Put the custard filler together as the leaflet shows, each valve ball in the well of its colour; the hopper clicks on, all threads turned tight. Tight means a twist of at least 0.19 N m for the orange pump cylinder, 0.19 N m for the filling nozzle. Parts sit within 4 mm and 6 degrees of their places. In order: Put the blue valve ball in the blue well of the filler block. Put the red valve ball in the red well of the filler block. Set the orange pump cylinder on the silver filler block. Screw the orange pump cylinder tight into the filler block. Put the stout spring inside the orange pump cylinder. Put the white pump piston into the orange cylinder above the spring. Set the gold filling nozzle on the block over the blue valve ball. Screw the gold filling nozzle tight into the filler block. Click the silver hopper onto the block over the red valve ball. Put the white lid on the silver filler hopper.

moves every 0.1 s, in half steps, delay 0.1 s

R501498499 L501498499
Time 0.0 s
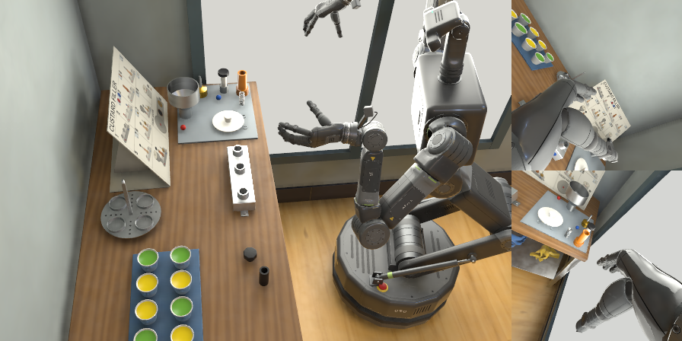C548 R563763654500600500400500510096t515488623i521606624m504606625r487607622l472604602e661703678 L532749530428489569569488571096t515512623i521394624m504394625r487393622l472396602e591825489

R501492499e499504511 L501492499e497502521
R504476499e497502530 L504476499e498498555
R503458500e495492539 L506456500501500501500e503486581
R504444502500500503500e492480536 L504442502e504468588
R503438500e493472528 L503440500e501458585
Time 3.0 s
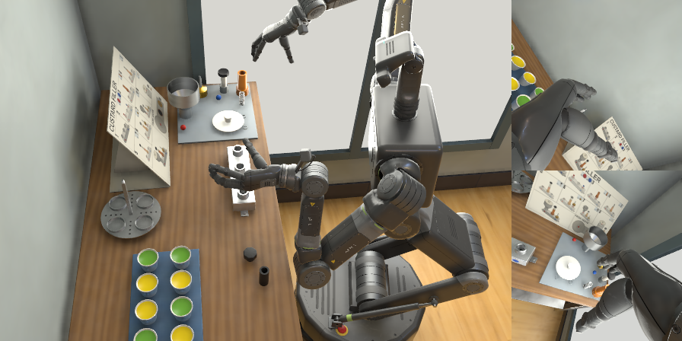C548 R518757608500600500400500510096t515488623i521606624m504606625r487607622l472604602e615702636 L488743484428488569570489571096t515512623i521394624m504394625r487393622l472396602e544823453

hold
hold
hold
hold
hold
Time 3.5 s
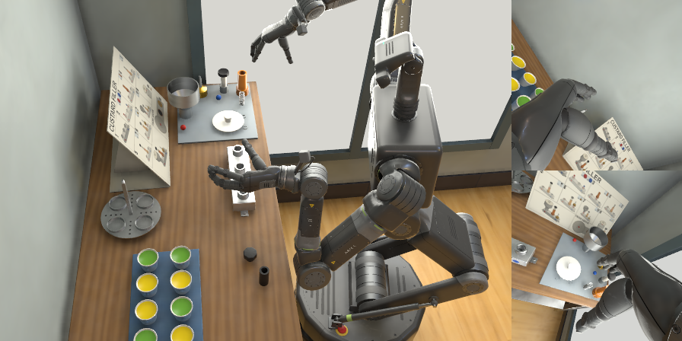C548 R518757607500600500400500510096t515488623i521606624m504606625r487607622l472604602e614702636 L487743484428488569570489571096t515512623i521394624m504394625r487393622l472396602e544823453

L496502493501498499500
L490508482503496495500e507500483
L482514468506494492500e510498467
L477520451509490489500e517496450
L471528435514486485500e523494439
L468532419515480484500e528488426
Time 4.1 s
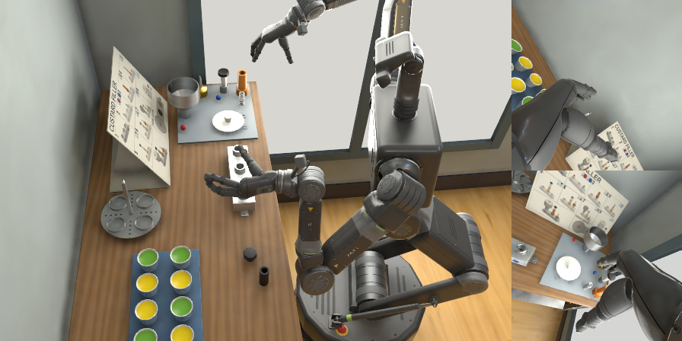C548 R518757607500600500400500510096t515488623i521606624m504606625r487607622l472604602e614702636 L483747476424490564565481574096t515512623i521394624m504394625r487393622l472396602e548823444

L467532403518476481500e534482418
L468532386521474481500e539474409
L473526371522470483500e546464402
L481520362525466486500e552456399
L490508354525462489500e556442401
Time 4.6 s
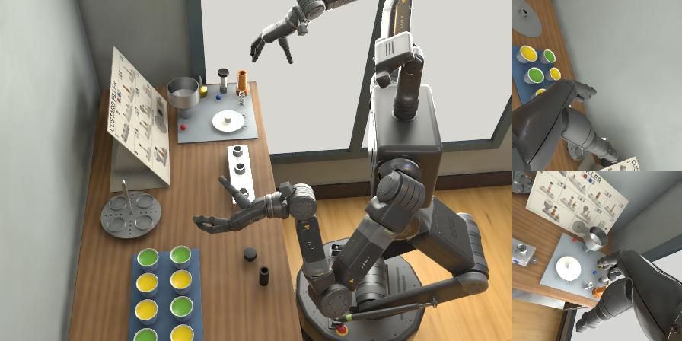C548 R518757607500600500400500510096t515488623i521606624m504606625r487607622l472604602e614702636 L476754453412492548547462580096t515512623i521394624m504394625r487393622l472396602e556818427

L501498351516460491500e562434404
L515490358499460493500e569426409
L527478371483462493500e571420417
L530466387473464494500e569412427
L529450407468470497500e563404438
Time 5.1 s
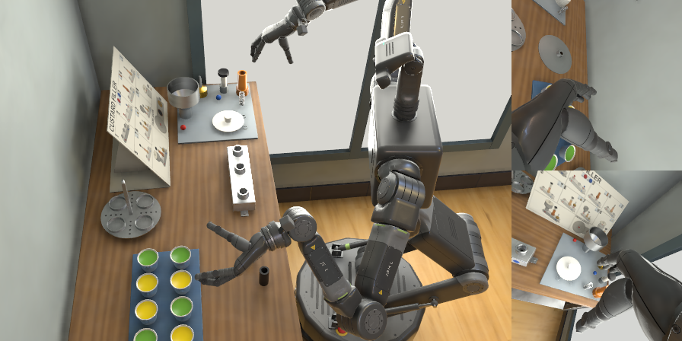C548 R518757607500600500400500510096t515488623i521606624m504606625r487607622l472604602e614702636 L477753413401497514514456589096t515512623i521394624m504394625r487393622l472396602e575798400

L525440429466474498500e551400449
L518434451468480497500e538402461
L510434469470484500500e527404473
L505434485473488500500e522410480
L500442497474490501500e515422487
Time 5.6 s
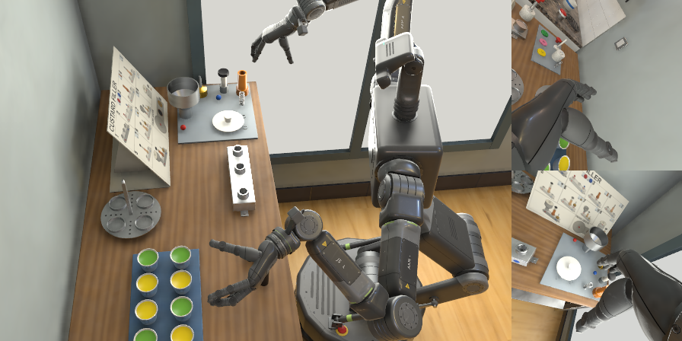C548 R518757607500600500400500510096t515488623i521606624m504606625r487607622l472604602e614702636 L482739398400499495495482598096t515512623i521394624m504394625r487393622l472396602e585774391

L498448504479494500500e505430493
L495458510483496499500
L495468510487498501500
L497480508
hold
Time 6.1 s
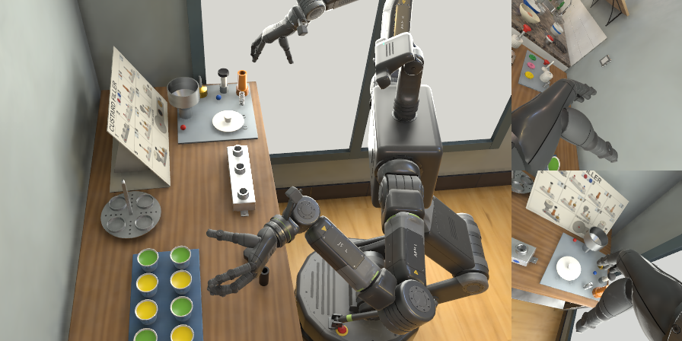C548 R518757607500600500400500510096t515488623i521606624m504606625r487607622l472604602e614702636 L482728398400498491491497600096t515512623i521394624m504394625r487393622l472396602e585762391

hold
hold
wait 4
L500496503
hold
hold
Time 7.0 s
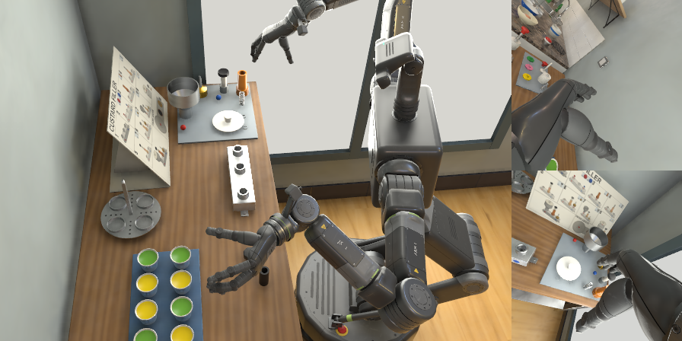C548 R518757607500600500400500510096t515488623i521606624m504606625r487607622l472604602e614702636 L482727399400498491491497600096t515512623i521394624m504394625r487393622l472396602e585761391

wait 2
Ri498500500m500487500r500495501
Ri496500500m500461491r500472499l501485506
Ri495500500m501443468r501440477l505454502
Rm502452453r502440452l507436478
Ri498500500m502475459r504464447l506451454
